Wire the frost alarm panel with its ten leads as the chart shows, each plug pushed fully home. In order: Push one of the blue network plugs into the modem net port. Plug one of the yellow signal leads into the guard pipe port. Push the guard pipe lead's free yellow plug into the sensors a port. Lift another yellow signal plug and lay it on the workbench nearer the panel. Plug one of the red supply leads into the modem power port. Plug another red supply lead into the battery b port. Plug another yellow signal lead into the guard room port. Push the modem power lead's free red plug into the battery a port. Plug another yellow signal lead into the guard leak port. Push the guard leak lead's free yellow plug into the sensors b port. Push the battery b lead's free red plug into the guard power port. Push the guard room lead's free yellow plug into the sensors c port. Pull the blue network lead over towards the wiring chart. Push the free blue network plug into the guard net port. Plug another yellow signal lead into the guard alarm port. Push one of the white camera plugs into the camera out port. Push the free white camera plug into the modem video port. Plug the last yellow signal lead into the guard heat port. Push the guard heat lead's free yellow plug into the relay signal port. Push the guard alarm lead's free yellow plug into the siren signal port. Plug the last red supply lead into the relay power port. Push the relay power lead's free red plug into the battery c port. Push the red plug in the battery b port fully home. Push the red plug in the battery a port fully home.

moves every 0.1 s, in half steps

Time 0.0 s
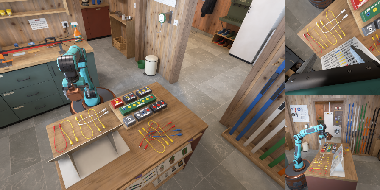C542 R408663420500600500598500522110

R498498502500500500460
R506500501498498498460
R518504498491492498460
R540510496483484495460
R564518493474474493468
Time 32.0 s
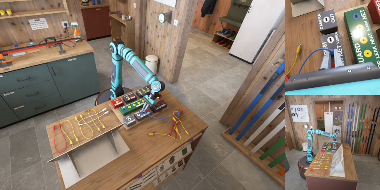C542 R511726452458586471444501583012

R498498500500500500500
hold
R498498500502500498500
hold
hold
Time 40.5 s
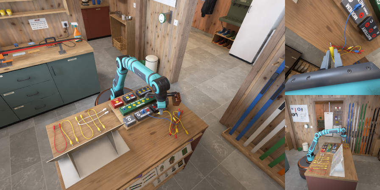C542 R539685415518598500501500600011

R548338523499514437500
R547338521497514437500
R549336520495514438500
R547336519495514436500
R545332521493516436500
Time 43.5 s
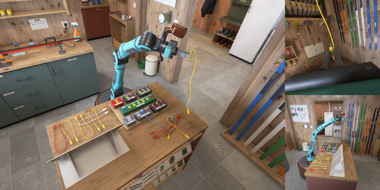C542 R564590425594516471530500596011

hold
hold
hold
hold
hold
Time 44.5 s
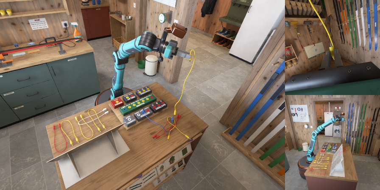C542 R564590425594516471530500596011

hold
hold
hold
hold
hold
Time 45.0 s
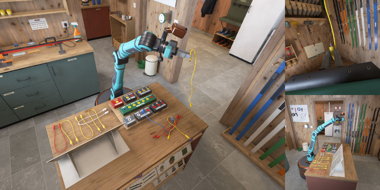C542 R564590425594516471530500596011

hold
hold
hold
hold
hold
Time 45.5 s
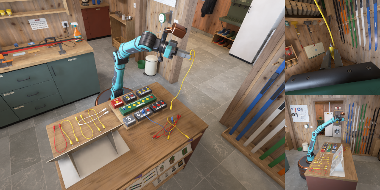C542 R564590425594516471530500596011

hold
hold
hold
hold
hold
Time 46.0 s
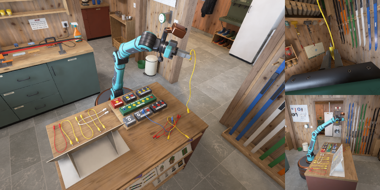C542 R564590425594516471530500596011

hold
hold
hold
hold
hold
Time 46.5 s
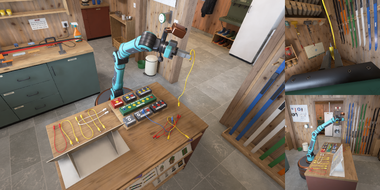C542 R564590425594516471530500596011

hold
hold
hold
hold
hold
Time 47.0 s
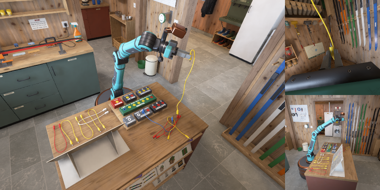C542 R564590425594516471530500596011

hold
hold
hold
hold
hold
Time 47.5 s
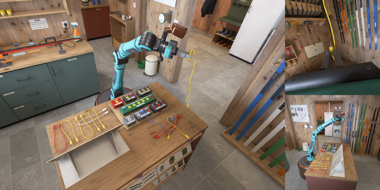C542 R564590425594516471530500596011

hold
hold
hold
hold
hold
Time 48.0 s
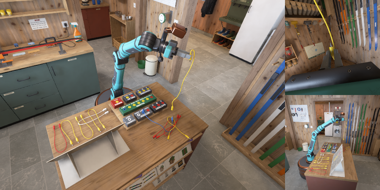C542 R564590425594516471530500596011

hold
hold
hold
hold
hold
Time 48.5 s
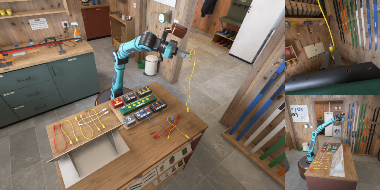C542 R564590425594516471530500596011

R491496496500508500500
R483494489500518500500
R469492478500534500500
R456490466500548500500
R437494454502564502500
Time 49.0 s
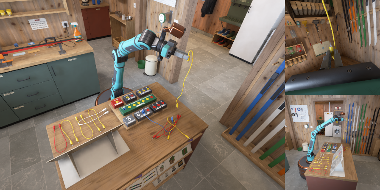C542 R561590422589516457543500590011

R423500447502574502500
R413508445500578502500
R408516450500578502500
R404522453500576502500
R399530456502576502500
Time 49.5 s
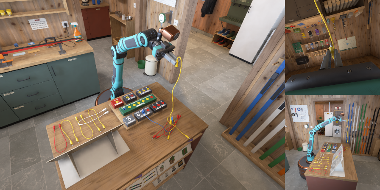C542 R545593411557519420582499558011

R394540455503576504500
R389546456503578504500
R385558457502582502500
R381566458500588502500
R379576460498594500500
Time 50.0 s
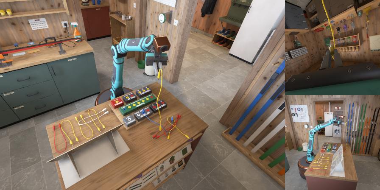C542 R523603401507522403600499508011

R382582462496598501500
R397580469492592502500
R413572477491582504500
R438556487493566506500
R456538493495546503500
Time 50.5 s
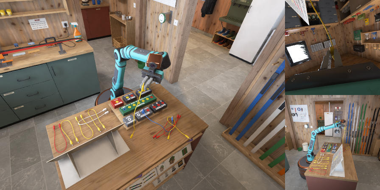C542 R504619394452518414587500451011

R473522498496530503500
R482512500
R488506502500510500500
hold
hold
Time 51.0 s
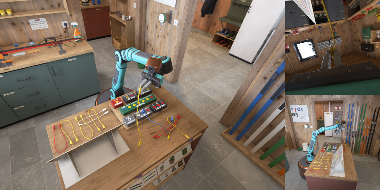C542 R500623394440516422579500439011

hold
hold
hold
hold
hold
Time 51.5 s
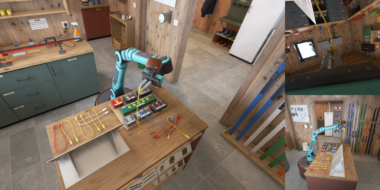C542 R500623394440516422579500439011

R496506503
R497518505
R498538509
R499558513
R497582517
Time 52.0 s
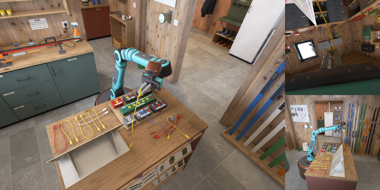C542 R501630395440516422579500439011

R498602519500500500500
R498618521
R501624522
R499624527
R501620533
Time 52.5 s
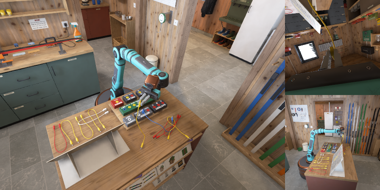C542 R501654399440515422579500439011

R501606551502500498500
R505588571504498497500
R506566597505498497500
R507548621507498496500
R509538641509496494500
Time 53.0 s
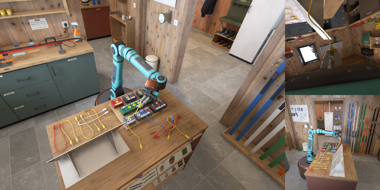C542 R502670413441517421580500440011

R510532653509496494500
R509536660509496494500
R510542662509498494500
R509552660509498494500
R509558658509498494500
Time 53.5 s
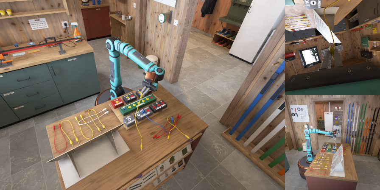C542 R505679448444524420582500443011

R509570649509498494500
R511582641509498494500
R514596626509498494500
R516608613509498494500
R515616593509498494500
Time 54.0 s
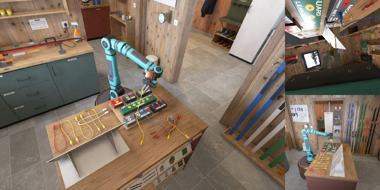C542 R508698475447530420583500445011

R514618575509500494500
R511604553
R508586537505500497500
R505560522
R501538512
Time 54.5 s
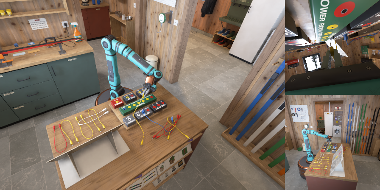C542 R510717484448534421583500445011

R499520506
R498508502
hold
R498500500
hold
hold
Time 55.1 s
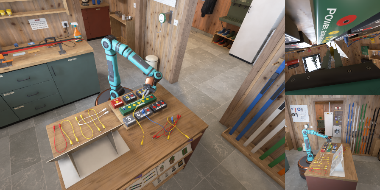C542 R510719484448534422583500445011

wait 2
R498502500
R498506500
R496510501498500500500
R496510501
R496512503
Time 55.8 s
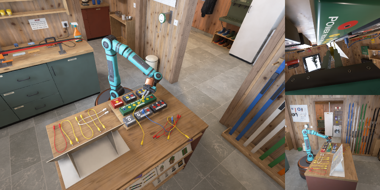C542 R510720484448534421583500445011

R498512502
R498512502
R498512500
R498512500
R498512500
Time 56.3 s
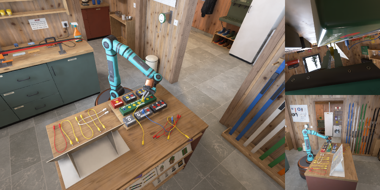C542 R510723484448533421583500445011

R498514502
R498514502
R498514502
R498516500
R498520500
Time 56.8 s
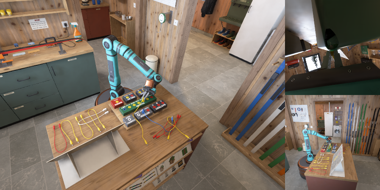C542 R510725484448532421584500445011

R498520500
hold
R498498500502500500500
hold
R498498500504500497500
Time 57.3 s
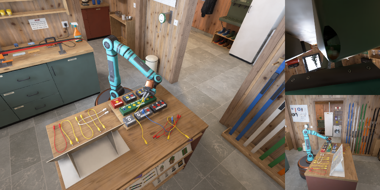C542 R510726484448532421583500445011

hold
hold
hold
hold
R498498502502500498500
hold
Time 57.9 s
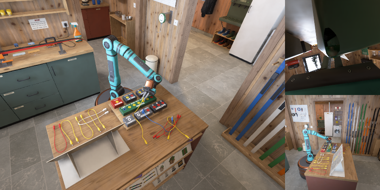C542 R510726484448533421583500445011

hold
hold
R498498502500500500500
R498498502500500500513
hold
hold
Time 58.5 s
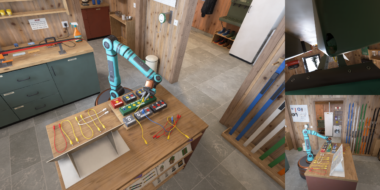C542 R510726484448534421583500445024

R498496500
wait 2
R498498502
R501496506
R504490509
R508478517
R510466520
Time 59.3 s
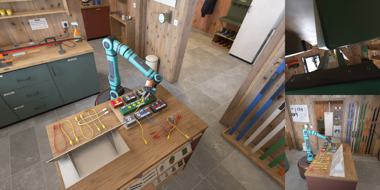C542 R511725485448534421583500445024

R511448524500502500500
R510430520502506498500
R506418509507514494500
R498412492512526489508
R488416474521542483500
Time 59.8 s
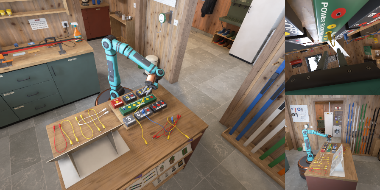C542 R513714488445536424581499441028

R483424457526556476500
R478434443527570466500
R480446433528580459500
R483458422526582450500
R489468410525580444500
